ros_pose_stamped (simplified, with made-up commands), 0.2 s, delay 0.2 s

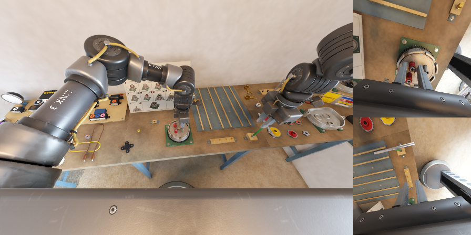R 382 -347 242, 0 0 -100, -99 -11 0, 18. L 478 -29 91, 0 0 -100, -99 -12 0, 27. Base. Head 0 54. Camera 123 0 639, 58 0 -81, 0 -100 0
right_pose: {position: {x: 0.3823, y: -0.3466, z: 0.2420}, orientation: {x: 0.746, y: -0.666, z: 0.002, w: 0.001}}
right_gripper: {position: 0.0184}
left_pose: {position: {x: 0.4779, y: -0.0292, z: 0.0908}, orientation: {x: 0.749, y: -0.663, z: 0.000, w: 0.001}}
left_gripper: {position: 0.0266}
base: {forward: 0.0000, left: 0.0000, turn_left: 0.000}
head: {pan: -0.001, tilt: 0.948}

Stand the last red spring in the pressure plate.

right_pose: {position: {x: 0.3825, y: -0.3466, z: 0.2418}, orientation: {x: 0.746, y: -0.666, z: 0.002, w: 0.001}}
left_pose: {position: {x: 0.4774, y: -0.0267, z: 0.1113}, orientation: {x: 0.749, y: -0.663, z: 0.001, w: 0.001}}
left_gripper: {position: 0.0356}
